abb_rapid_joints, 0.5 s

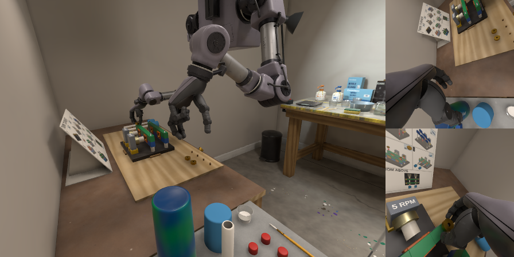R joints -6 7 96 -27 -75 69, 400 -405 142, -1 0 -100, 43 -90 0, 31, tips 16 23 124, 23 70 125, 5 69 125, -12 42 58, -28 39 52. L joints 9 20 119 31 -103 -49, 450 343 298, 4 37 -93, -52 80 30, 65, tips 15 -7 125, 24 -86 125, 5 -87 125, -11 -40 66, -27 -37 60. Torso joints 796. Base. Camera 697 741 466, -50 -81 -32, -84 54 -5
T_ROB_R: MoveAbsJ [-6.1,7.1,95.7,-27.2,-75.3,69.5], vmax, fine, tool0;
T_ROB_R: g_MoveTo 31.3;
T_ROB_R: Set_thumb [15.7,23.2,124.1];
T_ROB_R: Set_index [22.6,70.1,125.0];
T_ROB_R: Set_middle [5.0,68.9,124.9];
T_ROB_R: Set_ring [-11.6,41.9,57.8];
T_ROB_R: Set_little [-27.5,39.3,52.4];
T_ROB_L: MoveAbsJ [8.6,20.3,118.6,31.2,-102.8,-49.1], vmax, fine, tool0;
T_ROB_L: g_MoveTo 64.7;
T_ROB_L: Set_thumb [15.2,-7.1,124.6];
T_ROB_L: Set_index [24.1,-86.5,125.3];
T_ROB_L: Set_middle [5.0,-87.3,125.1];
T_ROB_L: Set_ring [-11.3,-40.3,66.0];
T_ROB_L: Set_little [-27.0,-37.5,59.6];
Set_torso [796.1];
Set_base [0.0,0.0,0.0];

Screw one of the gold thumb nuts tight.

T_ROB_R: MoveAbsJ [-16.8,26.1,105.0,17.3,-50.5,12.5], vmax, fine, tool0;
T_ROB_R: g_MoveTo 31.9;
T_ROB_R: Set_thumb [15.4,23.7,124.1];
T_ROB_R: Set_index [22.2,69.5,125.0];
T_ROB_R: Set_middle [5.0,69.8,125.4];
T_ROB_R: Set_ring [-11.5,40.1,65.1];
T_ROB_R: Set_little [-27.4,37.7,58.5];
T_ROB_L: MoveAbsJ [8.6,20.2,118.6,31.0,-102.8,-49.1], vmax, fine, tool0;
T_ROB_L: g_MoveTo 64.8;
T_ROB_L: Set_thumb [15.3,-7.1,124.5];
T_ROB_L: Set_index [24.5,-86.3,125.6];
T_ROB_L: Set_middle [5.0,-87.8,125.2];
T_ROB_L: Set_ring [-11.3,-40.3,65.3];
T_ROB_L: Set_little [-27.1,-37.2,59.8];
Set_base [-0.1,0.2,0.0];
